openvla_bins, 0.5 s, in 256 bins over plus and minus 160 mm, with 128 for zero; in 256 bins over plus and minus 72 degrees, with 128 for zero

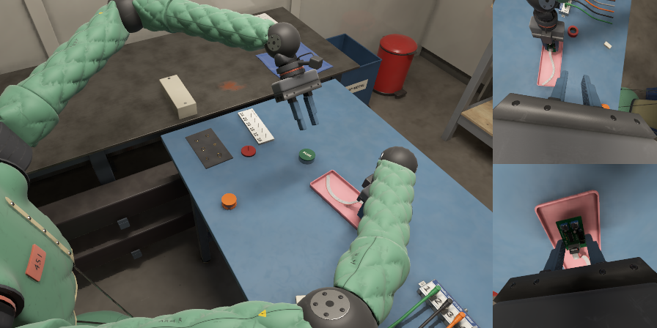R 338 129 1048, -7 61 79, -81 43 -40, 39. L 155 -103 946, 33 93 16, -87 37 -34, 27. Camera 894, 0 -68 -73

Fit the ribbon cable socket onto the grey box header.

129 140 138 128 129 129 0 128 128 128 128 128 128 63
